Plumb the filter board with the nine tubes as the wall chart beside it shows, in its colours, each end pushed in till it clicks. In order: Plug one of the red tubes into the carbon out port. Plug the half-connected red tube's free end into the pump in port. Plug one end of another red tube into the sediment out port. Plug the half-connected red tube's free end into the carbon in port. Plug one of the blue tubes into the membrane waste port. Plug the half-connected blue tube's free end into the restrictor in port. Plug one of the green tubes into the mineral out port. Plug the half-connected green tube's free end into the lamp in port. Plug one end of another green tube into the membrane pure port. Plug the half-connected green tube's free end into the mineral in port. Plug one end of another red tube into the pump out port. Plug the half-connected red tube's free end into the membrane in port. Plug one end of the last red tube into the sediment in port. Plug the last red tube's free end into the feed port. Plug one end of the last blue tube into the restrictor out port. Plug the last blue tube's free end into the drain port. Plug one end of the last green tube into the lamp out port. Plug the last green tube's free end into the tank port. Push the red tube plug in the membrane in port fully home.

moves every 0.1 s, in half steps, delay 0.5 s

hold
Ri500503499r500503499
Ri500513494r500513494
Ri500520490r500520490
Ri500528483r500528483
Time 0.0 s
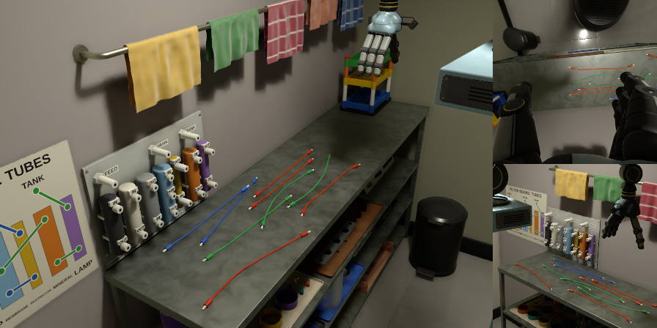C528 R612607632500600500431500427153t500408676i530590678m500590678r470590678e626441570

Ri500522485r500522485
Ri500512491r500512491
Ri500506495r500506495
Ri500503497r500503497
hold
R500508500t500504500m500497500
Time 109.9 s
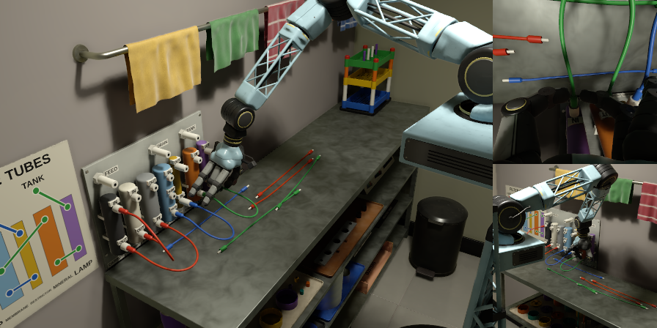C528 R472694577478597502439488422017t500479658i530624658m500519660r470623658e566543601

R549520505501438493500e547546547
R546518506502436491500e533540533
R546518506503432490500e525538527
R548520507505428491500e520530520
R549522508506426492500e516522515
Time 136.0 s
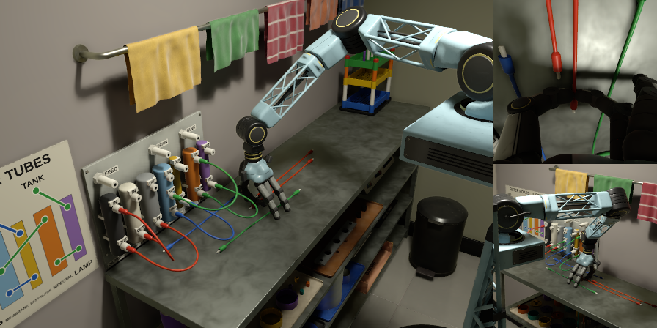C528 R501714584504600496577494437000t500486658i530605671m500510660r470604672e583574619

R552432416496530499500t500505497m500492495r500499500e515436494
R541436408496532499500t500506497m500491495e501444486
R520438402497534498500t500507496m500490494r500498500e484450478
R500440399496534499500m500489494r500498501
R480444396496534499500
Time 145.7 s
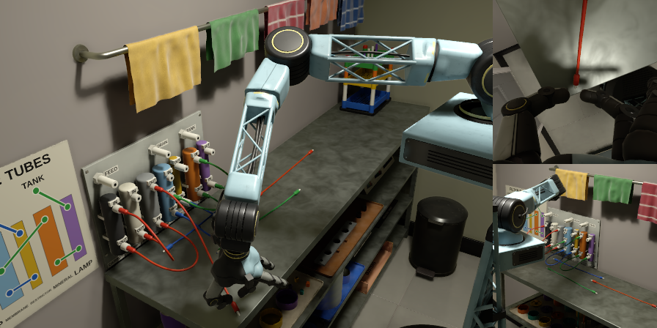C528 R484703459493598521586495551017t500479658i530624657m500519660r470623658e522573535

R499514504t500505500m500495500
Rm500495500
Rt500504500m500495500
Rt500504500m500495500
Rm500495500
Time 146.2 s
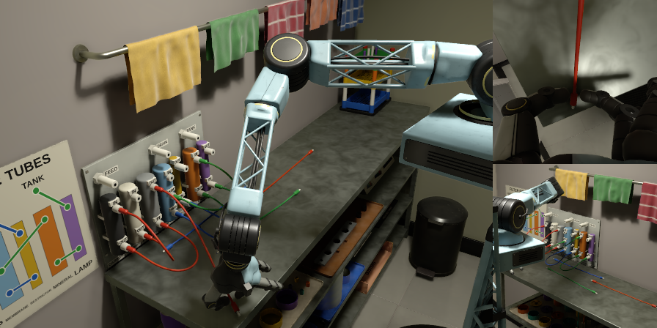C528 R481712466488594531587495549017t500479658i530624657m500519660r470623658e521577530

Rt500504500m500495500
Rt500499500m500494500
Rt500500499m500498499
Rt500504498i500498502m500494497r500500499
Rt500506497i500495504m500493496r500496504
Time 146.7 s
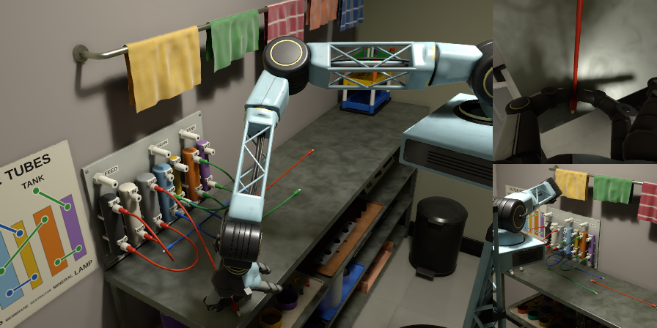C528 R481713466487594532587495549004t500485658i530624657m500512661r470623658e521578530

Ri500493506r500492506
Ri500492506m500494496r500493506
R500498500i500492506r500492506
Ri500492506r500492505
Ri500492505m500493496r500493504
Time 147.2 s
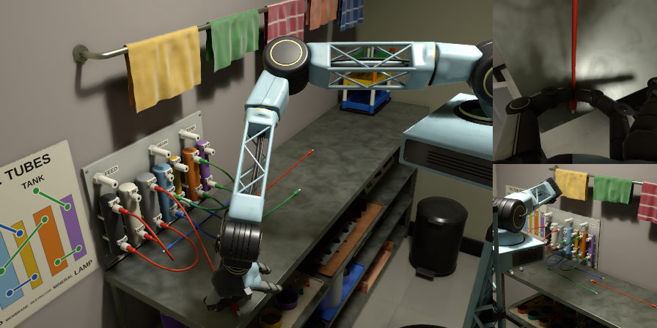C528 R481713466487594532587495549001t500485659i530623658m500510661r470620661e521578530

R502494501i500492505r500494504
R498476506498506499500i500492505r500492505
R493454512498516499500i500492504r500492504e504478521
R486430522496534499500t500505497i500492504m500492495r500496502e507470533
R477416533492550497500i500493504r500497501e511460544
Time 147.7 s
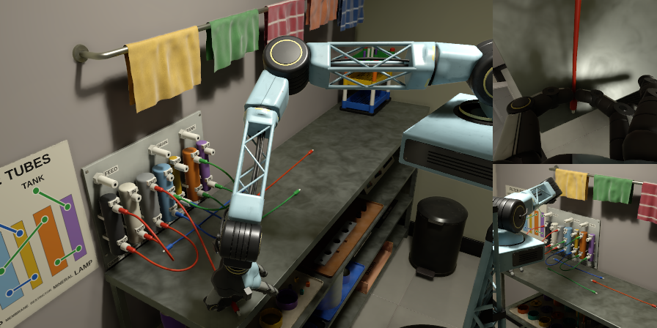C528 R481713466487594532587495549001t500485658i530612667m500509661r470609669e521577530

R471416541491560495500t500506497m500491495r500496502e513466548
R466422547489568494500t500507496i500496502m500490494e516476555
R465426551488570496500m500489493r500496501e517478556
R464426553488570499500t500508496i500498501m500488493e520476559
R464426553490570500500r500499500e521478557
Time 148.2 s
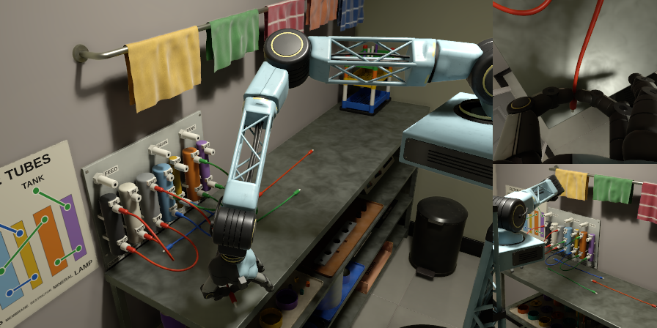C528 R479699470496595531596495527000t500486658i530599674m500509660r470600674e523570537

R463426555489570501500t500507496
R463428557489570504500
R463428560489570504500e530468559
R467434563491570505500e533474561
R467442565492570507500
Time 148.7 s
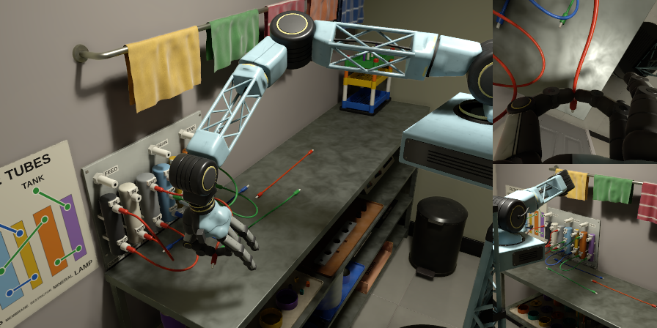C528 R470678483514598517593493464000t500487658i530595676m500509660r470595676e528563552

R472454569493570509500
R476466573493570509500
R483482581494570511500e543478562
R486496583495570509500
R487510579497570510500
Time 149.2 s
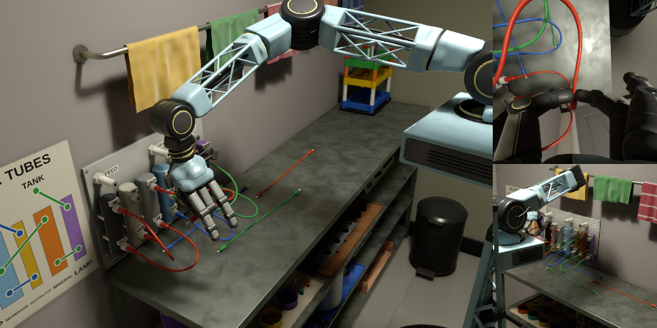C528 R461661498514599499556491418000t500487658i530595676m500509660r470595676e537554568

R486520573499570512500
R485528562501564511500e521486522
R485532549501554508500e508490506
R485530532501540506500e500494497
R488520519502526504500e496498495
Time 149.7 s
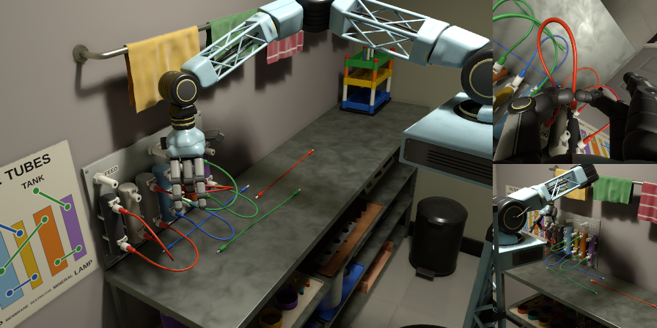C528 R455656520499599489486489402000t500487658i530595676m500509660r470595676e548547583

R494512508502514504500e498498496
Re500496497
hold
hold
hold
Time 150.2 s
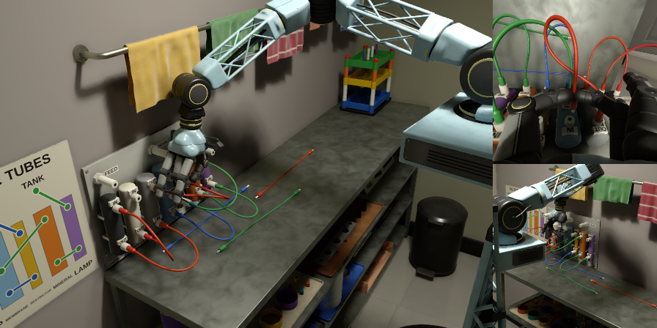C528 R450664532488599493445487418000t500487658i530595676m500509660r470595676e551544585

hold
R492488504503500502500
R485482506504502505500
R488486503
R496496502502500501500
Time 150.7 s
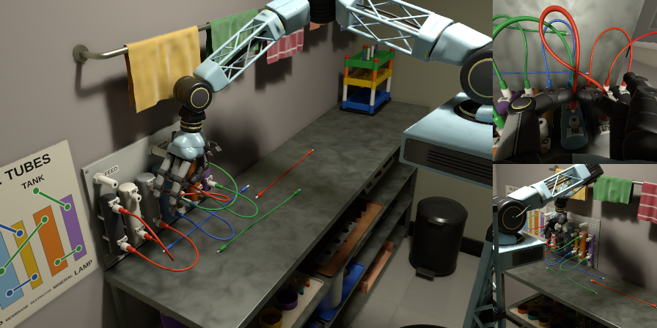C528 R450664532487599494443487419000t500487658i530595676m500509660r470595676e551544584

R498502503
R495506504
R494506505
R492506507502500501500
R492502507502500504500
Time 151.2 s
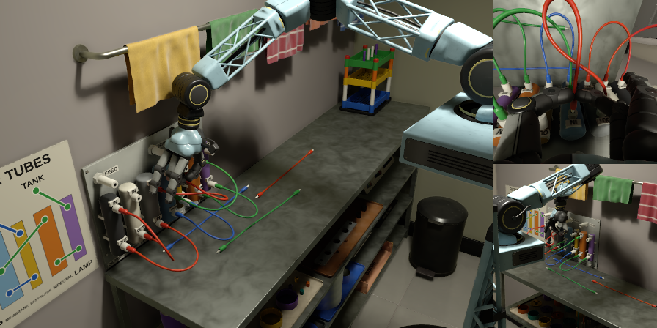C528 R448662533484599496443488419000t500487658i530595676m500509660r470595676e550542583

R491496505504500505500
R491494508505502509500
R488496509505502509500e503492500
R487496513504500505500e502500501
R482496519502500504500
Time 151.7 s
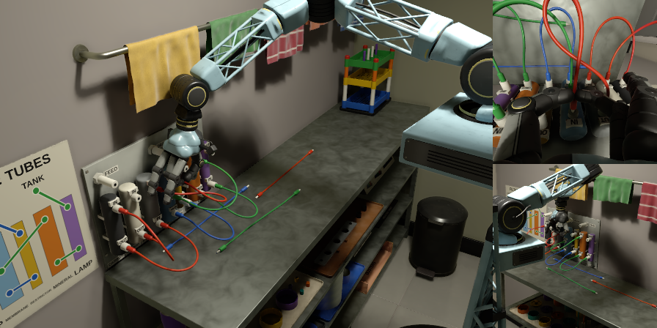C528 R446663535483598497443488419000t500487658i530595676m500509660r470595676e550543583

R485496516
hold
R491494511502500501500m500487493
hold
R493494509
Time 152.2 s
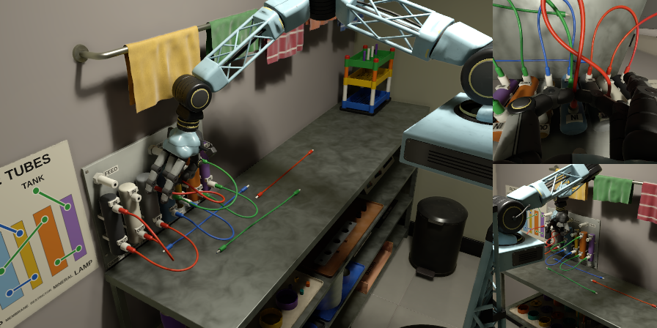C528 R444663536478598500443487419000t500486658i530595676m500509661r470595676e550541582

R499494504
R504494498
hold
R503496500t500508495
Rt500506497i500502499m500491495r500502500
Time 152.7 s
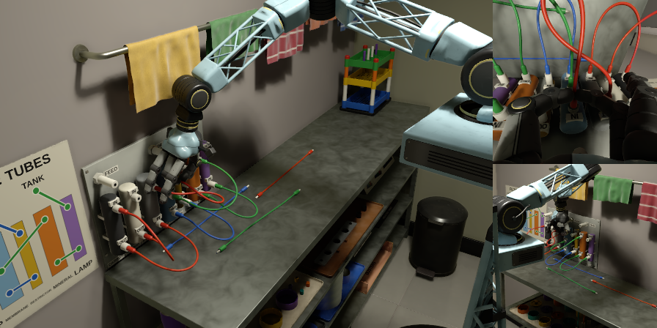C528 R443663537478598501443488418000t500486658i530595676m500509661r470595676e550541581

Rt500504498i500507497m500494497r500507497
Ri500509495r500509496
R502496501t500501498i500512493m500498497r500512493
R500498503t500497499i500516490m500504498r500516490
Rt500494500i500519487m500508499r500519486
R500498500t500494499i500516488m500508499r500515489
